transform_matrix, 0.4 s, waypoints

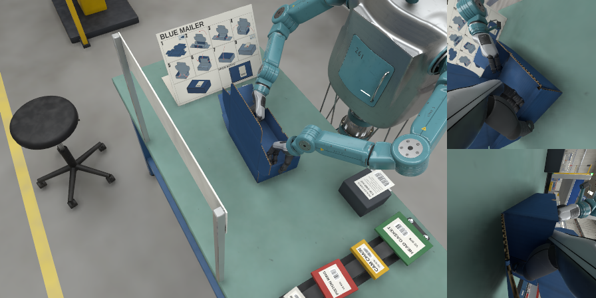R 523 -152 31, 80 -11 -59, 12 99 -3, 0, tips 17 39 124, 25 51 125, 4 53 125. L 514 83 38, 33 23 -92, -1 97 23, 24, tips 16 -26 124, 21 -65 124, 4 -65 125. Base. Camera 1007 574 1135, -27 -49 -83, -88 48 0
right matrix: -0.591 0.119 0.798 0.523 0.046 0.992 -0.113 -0.152 -0.805 -0.030 -0.592 0.031; gripper: 0.000; thumb: 0.017 0.039 0.124; index: 0.025 0.051 0.125; middle: 0.004 0.053 0.125
left matrix: -0.944 -0.012 0.329 0.514 0.066 0.972 0.225 0.083 -0.322 0.235 -0.917 0.038; gripper: 0.024; thumb: 0.016 -0.026 0.124; index: 0.021 -0.065 0.124; middle: 0.004 -0.065 0.125
base: 0.000 0.000 0.000

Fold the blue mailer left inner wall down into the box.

right matrix: -0.582 0.115 0.805 0.522 0.040 0.993 -0.113 -0.154 -0.812 -0.034 -0.583 0.024; thumb: 0.023 0.058 0.116; index: 0.020 0.036 0.118; middle: 0.005 0.051 0.124
left matrix: -0.945 0.025 0.327 0.513 0.069 0.990 0.121 0.084 -0.321 0.137 -0.937 0.040; gripper: 0.006; thumb: 0.017 -0.043 0.120; index: 0.020 -0.056 0.123; middle: 0.005 -0.058 0.123
